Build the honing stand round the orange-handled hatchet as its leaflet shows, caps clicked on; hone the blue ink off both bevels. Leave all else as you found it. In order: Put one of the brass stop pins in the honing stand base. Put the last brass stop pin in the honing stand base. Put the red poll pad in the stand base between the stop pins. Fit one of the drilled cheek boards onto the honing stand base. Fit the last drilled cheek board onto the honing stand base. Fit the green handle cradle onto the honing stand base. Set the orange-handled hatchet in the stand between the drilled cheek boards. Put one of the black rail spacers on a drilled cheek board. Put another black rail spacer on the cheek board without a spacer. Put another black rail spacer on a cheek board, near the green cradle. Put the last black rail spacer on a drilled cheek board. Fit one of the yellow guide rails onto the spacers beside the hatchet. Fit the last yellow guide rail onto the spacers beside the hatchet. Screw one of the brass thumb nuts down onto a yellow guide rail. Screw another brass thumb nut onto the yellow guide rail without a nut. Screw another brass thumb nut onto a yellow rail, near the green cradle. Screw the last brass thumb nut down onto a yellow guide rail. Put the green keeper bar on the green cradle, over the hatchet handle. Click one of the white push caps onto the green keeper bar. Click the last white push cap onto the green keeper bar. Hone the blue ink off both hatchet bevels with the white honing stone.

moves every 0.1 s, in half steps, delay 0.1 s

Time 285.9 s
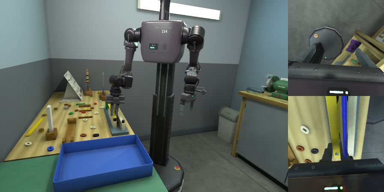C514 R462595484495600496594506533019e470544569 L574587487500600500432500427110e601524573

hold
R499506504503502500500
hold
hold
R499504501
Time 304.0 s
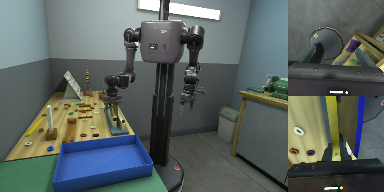C514 R462595485509600498594492533019e476544567 L574587487500600500432500427110e601524573

R507508507503498497500
R504508504
R501508501501496499500
R500508500501498501500
hold
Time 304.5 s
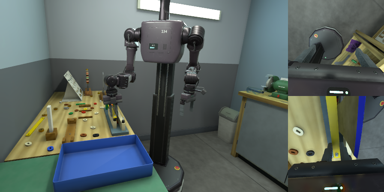C514 R462595485510599499594491534019e476545566 L574587487500600500432500427110e601524573

R500506500500502500500
R500504503
R503504503499502501500
R503506503
R501506504500500500500
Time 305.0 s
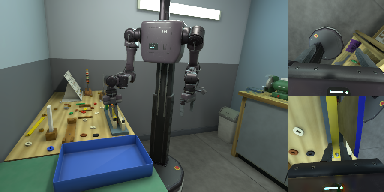C514 R462595485510600499594491533019e476545566 L574587487500600500432500427110e601524573

R501504504500498500500
R500504503499496501500
hold
R503506503
R503506500
R503504500
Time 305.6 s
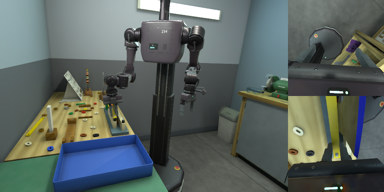C514 R462595485510600499594491534019e476545566 L574587487500600500432500427110e601524573

R503504500
R504504496
hold
R504504496
R503502500
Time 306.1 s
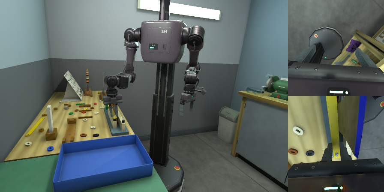C514 R462596484509600499594491534019e476545565 L574587487500600500432500427110e601524573

R501504501500500500500
R501506501500502500500
R501506501500504500500
R503508503
hold
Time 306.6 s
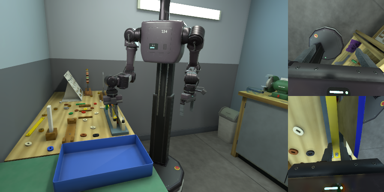C514 R462596484509600499594492533019e477545565 L574587487500600500432500427110e601524573

hold
R501506504501500501500
hold
hold
R501506504500498500500
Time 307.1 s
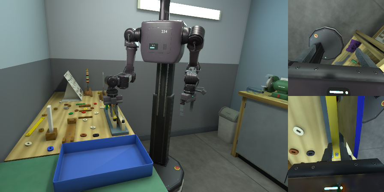C514 R462596484508600499594492533019e476545566 L574587487500600500432500427110e601524573

hold
R501504504
hold
R503504503
R503506503
R501506501
R499506501
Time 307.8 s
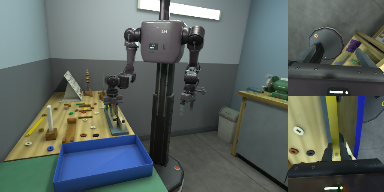C514 R462596484508600499594493534019e477545566 L574587487500600500432500427110e601524573

hold
R500504503
R499504504
R497506506
hold
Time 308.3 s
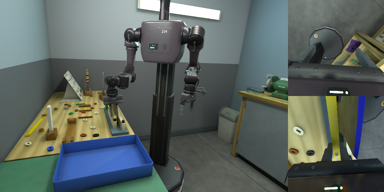C514 R462596485508600499594492534019e477545566 L574587487500600500432500427110e601524573

R501502504500500500500
R504500504
R503502503500502500500
R503506503
R503506503499500501500
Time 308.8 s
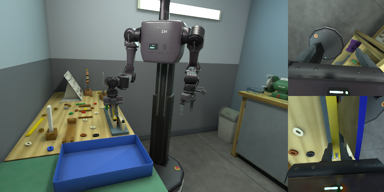C514 R462597485508600500594493533019e477545566 L574587487500600500432500427110e601524573

R501506501500500503500
hold
R500508503501498501500
hold
R500508503500500503500
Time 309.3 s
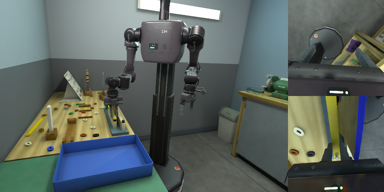C514 R462597485506600499594495534019e476544566 L574587487500600500432500427110e601524573

hold
R500508503499500501500
R499500501500500500500
hold
hold
